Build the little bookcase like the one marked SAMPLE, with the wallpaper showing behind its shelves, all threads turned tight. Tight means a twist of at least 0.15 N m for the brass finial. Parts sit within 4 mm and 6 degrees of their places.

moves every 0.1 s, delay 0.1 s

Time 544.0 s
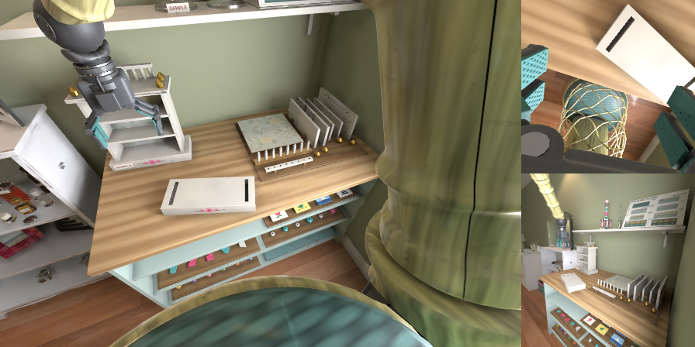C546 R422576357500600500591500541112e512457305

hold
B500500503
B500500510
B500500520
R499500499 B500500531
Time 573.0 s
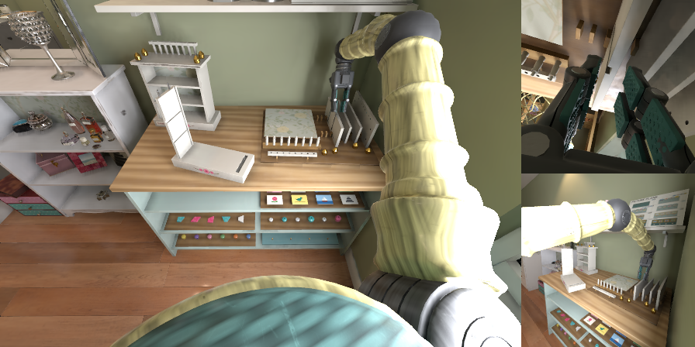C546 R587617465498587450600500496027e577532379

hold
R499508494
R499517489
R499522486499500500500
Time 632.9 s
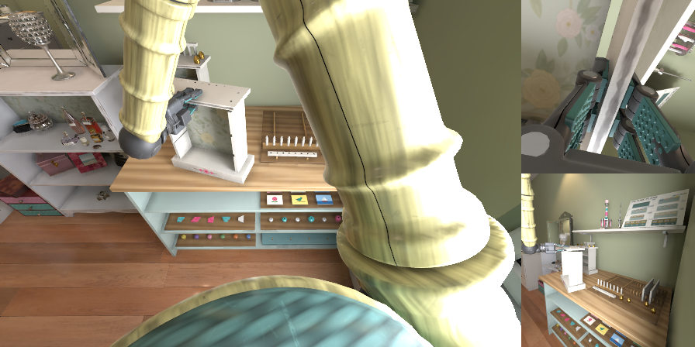C546 R449573404533500594499400500012e495475325

R500507499
R500503499
hold
hold
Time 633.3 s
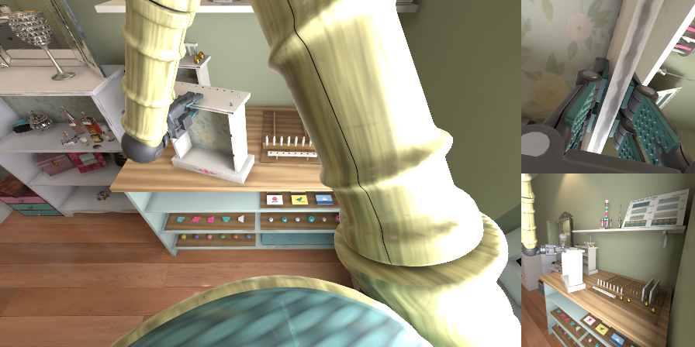C546 R449577404533500595500400500012e493477327

R500501500499500500516
hold
hold
hold
R499499498
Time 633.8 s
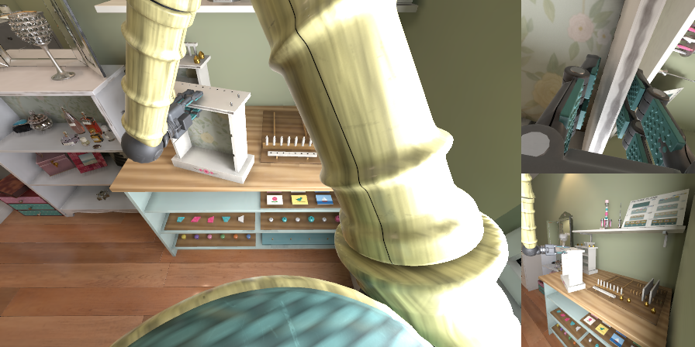C546 R449577404533500594500400501028e493477327

R497499489
R493500478e495498493
R490499469e492497490
R489498466501499500500e491496486
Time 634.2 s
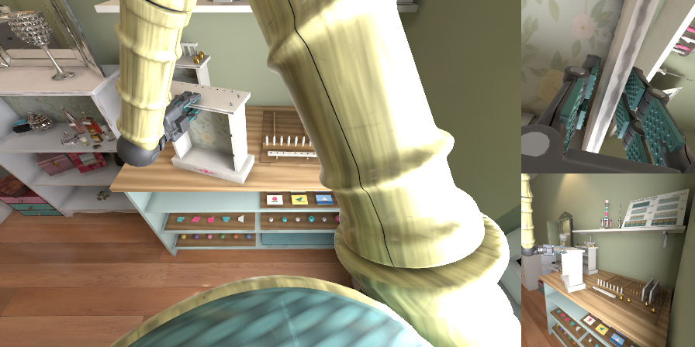C546 R447577399533501595500400501028e492476325

R492494470502498502500
R495488476504497504497
R502479486505496505500
R509471494506495506500
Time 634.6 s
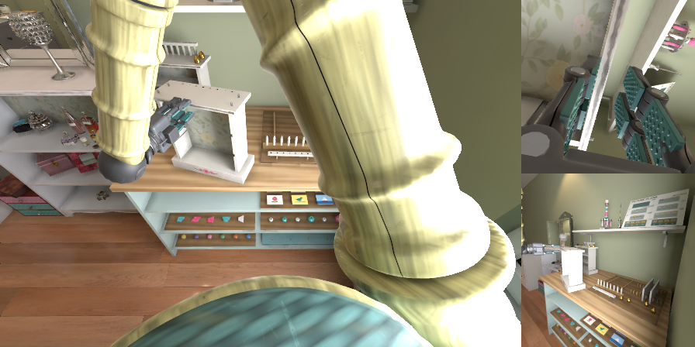C546 R444574387530499596503400498025e490473319

R517464505507494508500
R522460514508493509500
R527462522508491510500e547480498
R531468528507490510500e550484505
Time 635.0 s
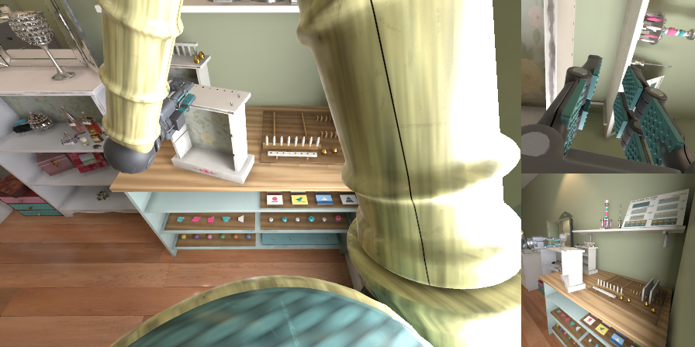C546 R449562387523493597513401489025e502464313

R535475533506491510500e550489509
R536483536505491510500e549495513
R536490536504491509500e549499517
R537496537502491509500e549503520
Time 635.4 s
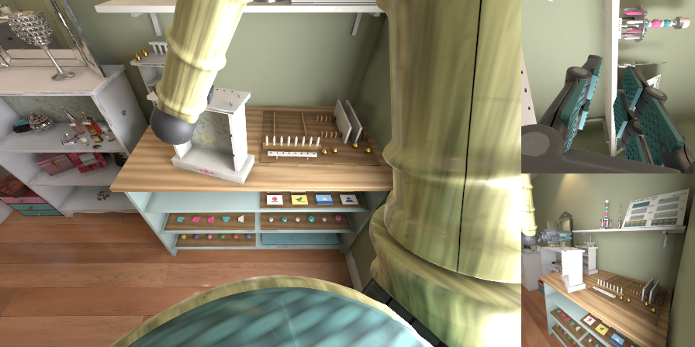C546 R464548402509485598531407483025e524459317

R539502537501492509500e549506522
R540506536500493508500e550510522
R539511534499493508500e550513522
R539514532497493508500e551515520
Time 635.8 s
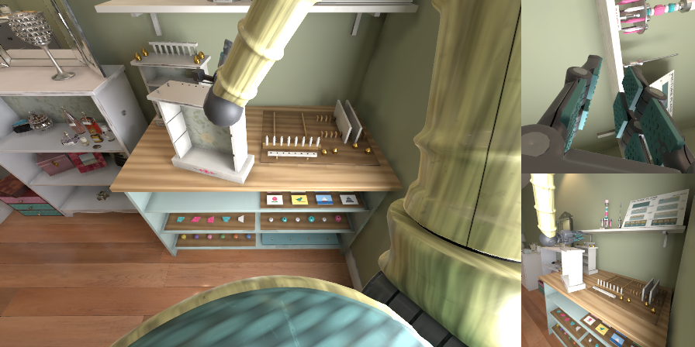C546 R481548418499483599545412485025e545462326

R540517531496495508500e551516518
R541519530494496508500e551518515
R541522529493496508500e551519512
R541522527492497508500e550519508
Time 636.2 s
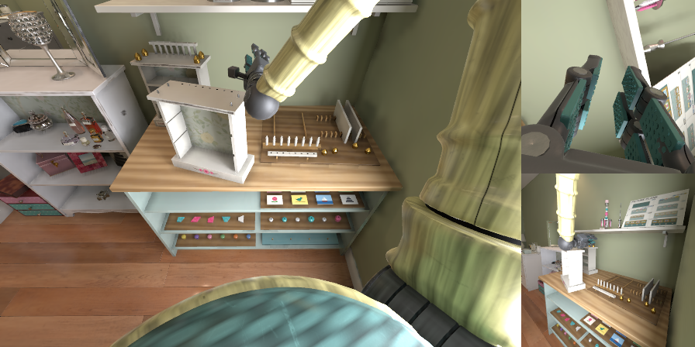C546 R499556432493489599557418495025e568469334

R541523525490499508500e548519505
R541524524489500507500e546518502
R541526522487501508500e543518499
R541527521486502508500e539516497
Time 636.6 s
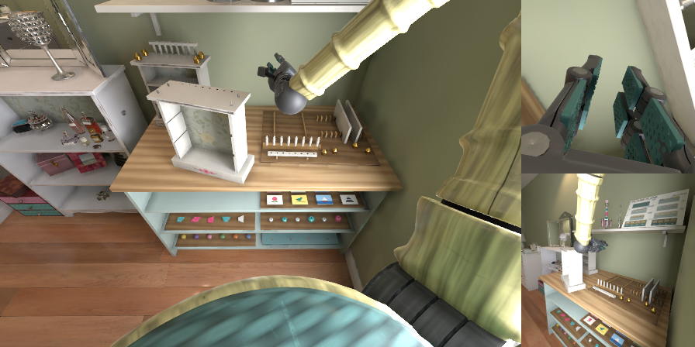C546 R517566443491502600566425507025e589478337

R542526520485503508500e533514495
R541526518484504508500e527511493
R540526516484505508500
R539525515484506508500
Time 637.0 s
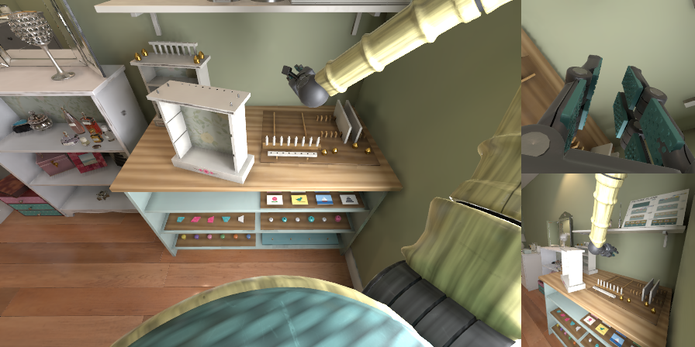C546 R536579452494523597576437519025e604484335

R538524514484507508500
R536523512484507508500e499496497
R535522510484507508500e492493499
R534521509484508507500e481489501
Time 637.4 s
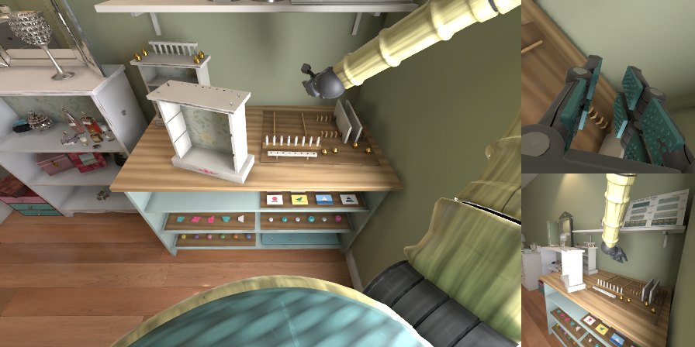C546 R553590458498544590585453525025e607485333

R532520508485509507500e470485504
R532520507485509507500e458483508
R532519506485509507500e445482512
R532519506485510507500e428485518
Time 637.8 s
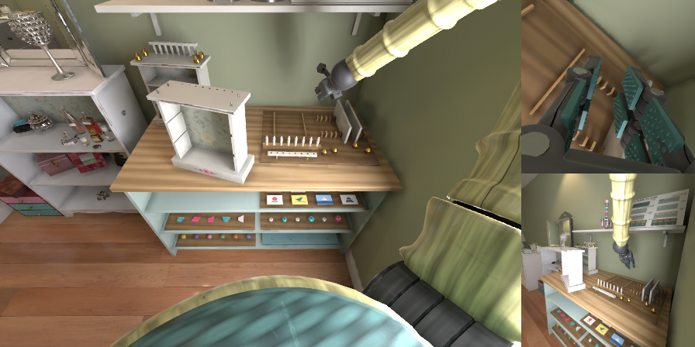C546 R568599462502563577592469523025e596480335

R531518505485510507500
R529516505486510506500
R530516504486510506500e417515532
R530517504486510507500e436526533
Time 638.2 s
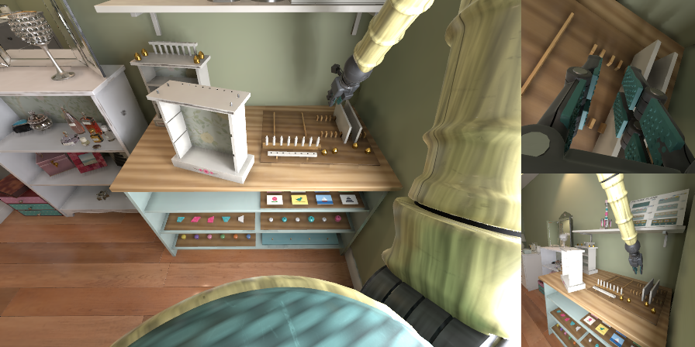C546 R582607465504579562598484514025e563477345

R532517503486511507500
R529515502488511506500
R522511501490508504500
R515507500493505503500
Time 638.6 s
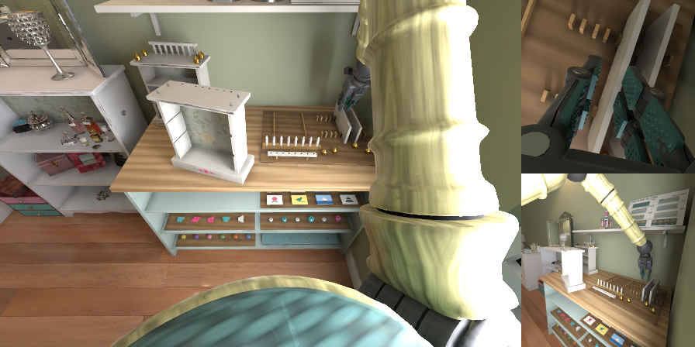C546 R595614466503589545600496501025e543489358

R508504499497503502500
hold
hold
hold
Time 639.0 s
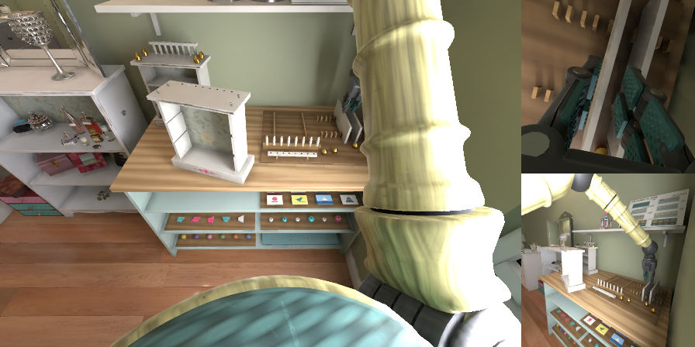C546 R599616466502592539600500496025e542494362

R500499500
hold
hold
hold
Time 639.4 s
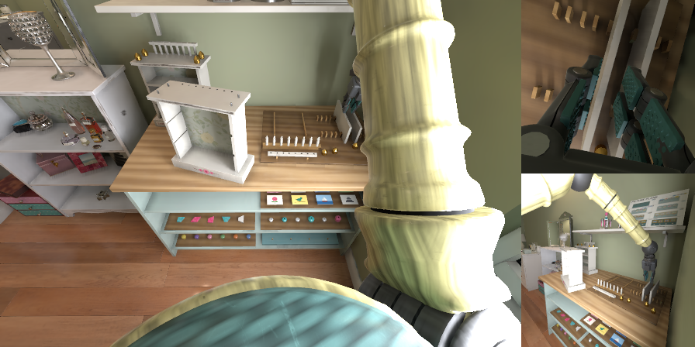C546 R599616466502592539600500496025e542494362

R499499500
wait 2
R499510504
R499520508
R500527511500501500500e502520514
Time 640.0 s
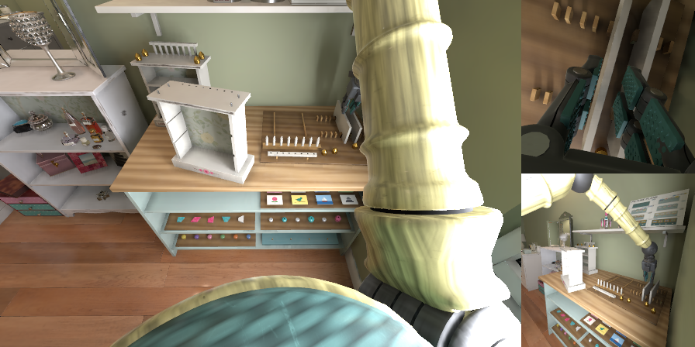C546 R599619468502592539600500496025e543495363

R500528512
R499525510
R500520509
R500516506
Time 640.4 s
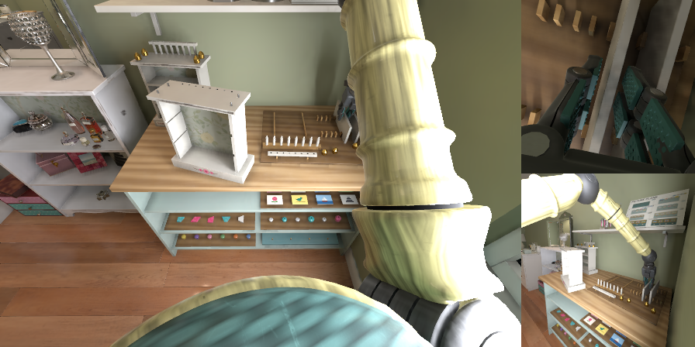C546 R599630473502592539600500495025e544504369

R499513505
R499507503
hold
R500498499
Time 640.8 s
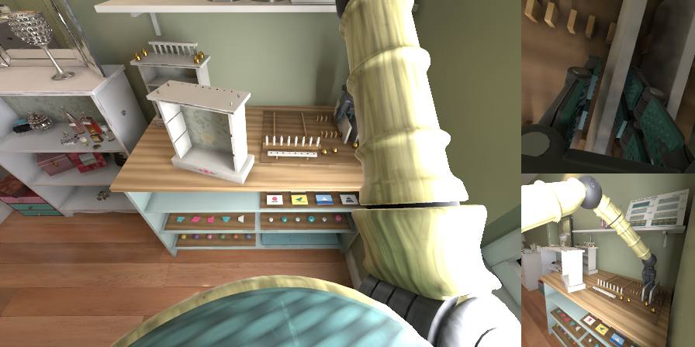C546 R599635475502592539600500495025e546509371

R500498499500500500475
hold
hold
hold
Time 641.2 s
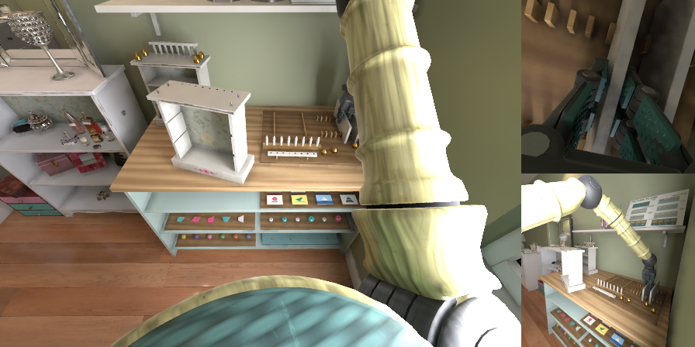C546 R599635475502592539600500495013e546508371

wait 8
R499498499
R499491499
R500482500
R500475499e490491494
